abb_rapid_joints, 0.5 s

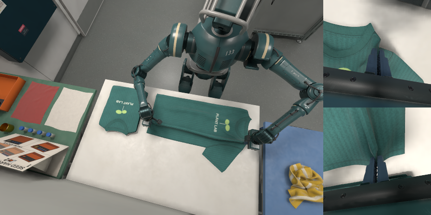R joints 34 44 -33 96 -126 102 -61, 460 -310 853, 0 1 -100, 100 0 0, 4. L joints 85 59 -106 97 84 -70 -50, 456 320 856, 0 0 -100, 100 0 0, 3. Torso joints 416. Base. Camera 706 -107 1886, -33 -14 -93, -23 97 -6
T_ROB_R: MoveAbsJ [33.9,44.4,-33.3,96.0,-125.5,101.6,-61.4], vmax, fine, tool0;
T_ROB_R: g_MoveTo 3.9;
T_ROB_L: MoveAbsJ [84.6,58.6,-106.1,96.8,84.3,-69.7,-50.2], vmax, fine, tool0;
T_ROB_L: g_MoveTo 3.4;
Set_torso [416.4];
Set_base [0.0,0.0,0.0];

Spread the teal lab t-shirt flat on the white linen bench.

T_ROB_R: MoveAbsJ [40.6,51.9,-39.3,102.5,-113.3,105.8,-54.6], vmax, fine, tool0;
T_ROB_R: g_MoveTo 1.2;
T_ROB_L: MoveAbsJ [89.5,63.0,-104.6,103.3,89.2,-78.5,-49.7], vmax, fine, tool0;
T_ROB_L: g_MoveTo 0.7;
Set_torso [415.5];
Set_base [-0.2,0.0,0.0];
